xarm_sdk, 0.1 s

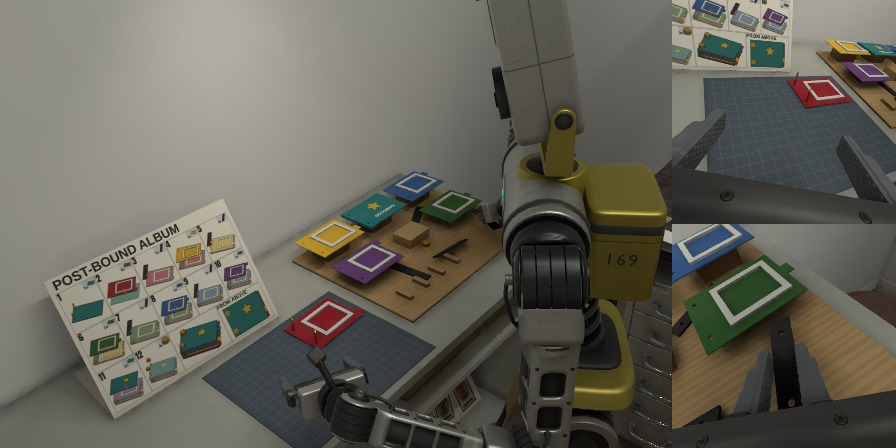R 137 -563 51, 41 -68 -60, -86 -52 1, 23. L 425 147 126, 50 -78 -37, -84 -54 0, 110. Base. Camera 134 1005 973, 22 -83 -51, -97 -21 -8
right.set_servo_cartesian([137.3, -563.0, 51.3, 179.5, -52.8, -58.5])
right.set_gripper_position(177)
left.set_servo_cartesian([424.5, 146.8, 126.4, -179.9, -68.2, -57.4])
left.set_gripper_position(850)
base.move(0.0, 0.0, 0.0)

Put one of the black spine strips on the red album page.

right.set_servo_cartesian([168.1, -529.4, 55.3, 179.5, -52.8, -57.0])
right.set_gripper_position(73)
left.set_servo_cartesian([424.7, 147.0, 126.2, -180.0, -68.2, -57.4])
base.move(0.1, 0.0, 0.0)
